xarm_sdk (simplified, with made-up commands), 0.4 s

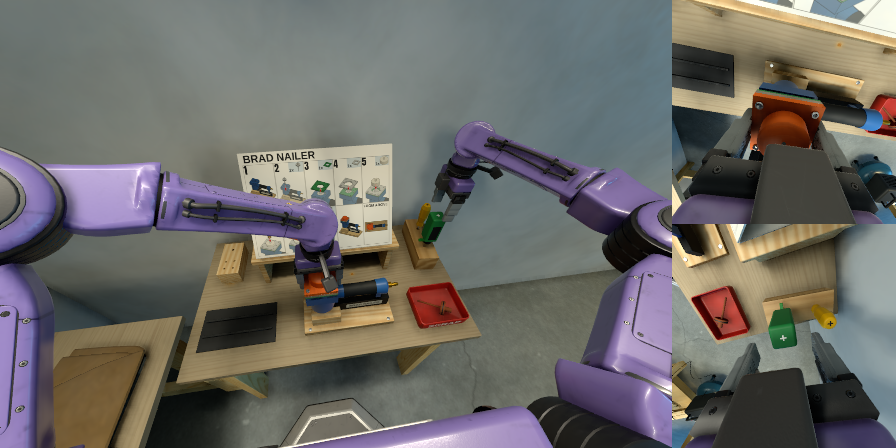R 582 -395 1017, 0 1 -100, 100 -8 0, 75. L 419 -11 968, 0 0 -100, 0 -100 0, 80. Base. Camera 130 -11 1469, 68 -9 -72, -14 -99 0
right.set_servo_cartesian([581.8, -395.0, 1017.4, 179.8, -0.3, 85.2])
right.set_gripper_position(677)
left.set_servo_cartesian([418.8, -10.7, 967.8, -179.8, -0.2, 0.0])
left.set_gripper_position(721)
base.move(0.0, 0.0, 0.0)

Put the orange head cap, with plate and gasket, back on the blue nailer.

right.set_servo_cartesian([580.5, -392.6, 969.7, 180.3, 0.1, 85.2])
left.set_servo_cartesian([419.0, -10.8, 959.9, -179.8, -0.2, 0.0])
left.set_gripper_position(630)
